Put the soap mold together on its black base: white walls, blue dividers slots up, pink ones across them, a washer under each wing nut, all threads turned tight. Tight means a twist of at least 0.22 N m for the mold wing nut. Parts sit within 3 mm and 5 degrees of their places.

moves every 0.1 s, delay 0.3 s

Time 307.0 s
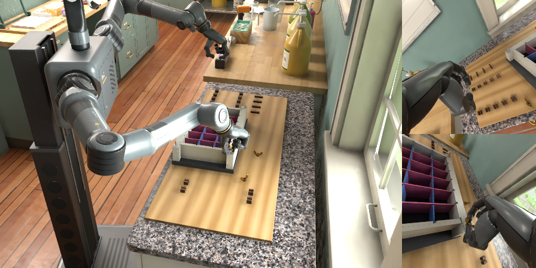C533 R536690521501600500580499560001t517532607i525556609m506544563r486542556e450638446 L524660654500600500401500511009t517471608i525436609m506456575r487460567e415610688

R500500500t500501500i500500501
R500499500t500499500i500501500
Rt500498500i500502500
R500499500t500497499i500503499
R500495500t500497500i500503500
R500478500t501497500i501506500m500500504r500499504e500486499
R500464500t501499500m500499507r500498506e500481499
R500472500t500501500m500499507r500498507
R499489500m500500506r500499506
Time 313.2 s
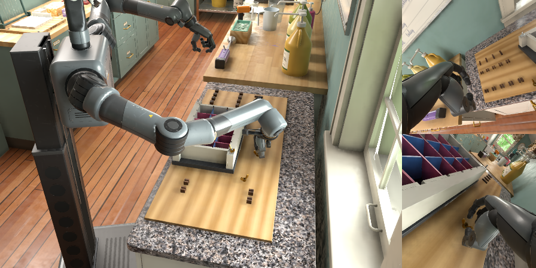C533 R564708545500600500504500600011t517527607i526566609m506544575r487540567e487650484 L510660673500600500400500496009t517471608i525436609m506456575r487460567e397609690

R500505500e501499501
R500505500
R500504500
R500500500
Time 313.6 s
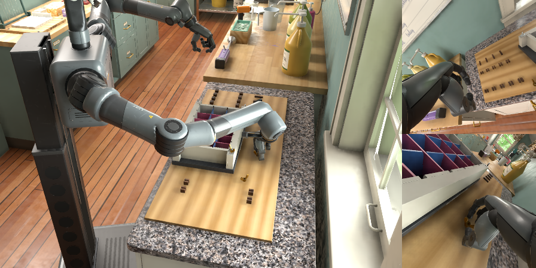C533 R563711545500600500503500600011t517527607i526566609m506544575r487540567e487651484 L510660673500600500400500496009t517471608i525436609m506456575r487460567e397609690

Ri500501501
hold
hold
hold
hold
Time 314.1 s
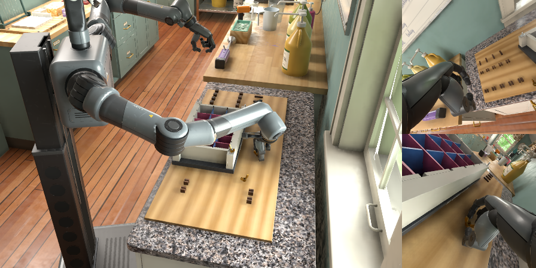C533 R564711545500600500503500600011t517527607i526566609m506544575r487540567e487651484 L509660673500600500400500496009t517471608i525436609m506456575r487460567e397610690

hold
R500500499t501505500i500495500
hold
Ri499495500
Ri500495500
Ri500495500
Rt500501500i500495500
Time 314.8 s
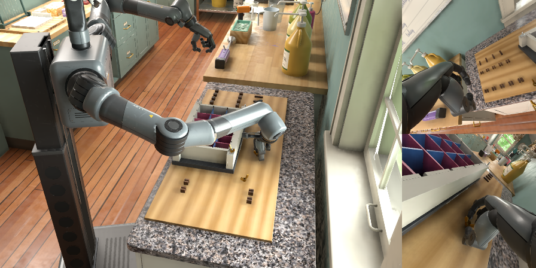C533 R564711545500600500503500600006t517530607i525562609m506544575r487540567e487651484 L510660673500600500400500496009t517471608i525436609m506456575r487460567e397610690

Rt500498500i500499500
R500501500t500501499i500499498m500500499r500500499
Rt501504498i500497497m500500497r500500497
hold
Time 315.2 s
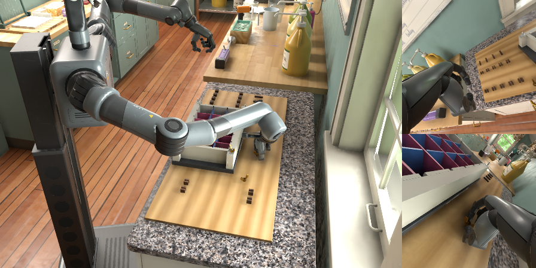C533 R564711545500600500503500600002t518532607i525557609m506544575r487540567e487651484 L510660673500600500400500496009t517471608i525436609m506456575r487460567e397610690

R499501500t501505499i500496499m500500497r500500497
Rm500500497r500500497
R500501500m500500497r500500497
R500502500t500505499i499495499m500500497r500500497
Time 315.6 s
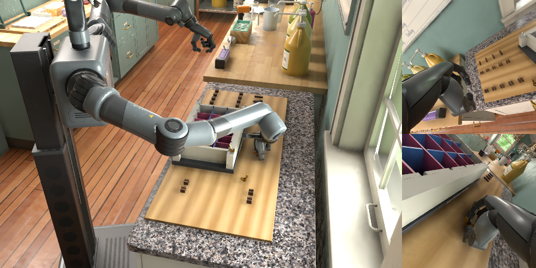C533 R564711545500600500503500600001t518532606i525557608m506544572r487540564e487651484 L510660673500600500400500496009t517471608i525436609m506456575r487460567e397610690

Rm500500497r500500497
hold
Rm500500497r500501498
hold
